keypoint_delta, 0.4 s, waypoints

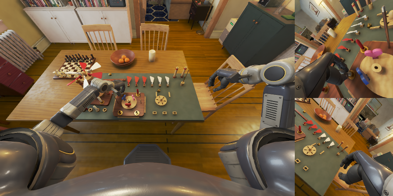R 337 395 313, -1 100 0, -17 0 98, 17, tips 15 31 125, 24 63 125, 6 63 125, -10 40 66, -21 39 60. L -199 622 452, -4 100 9, -51 5 -86, 2, tips 15 -37 123, 23 -50 124, 6 -59 124, -10 -43 56, -22 -41 51. Base. Head 0 58. Camera 712, 0 85 53, 100 0 0

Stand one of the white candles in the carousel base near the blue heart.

R499500501500500505502500496t500500500i501500500m500500500r500500500l500500500 L499501501498500494503499503t500503500i500497500m500497500r500500500l500500500 B500500500
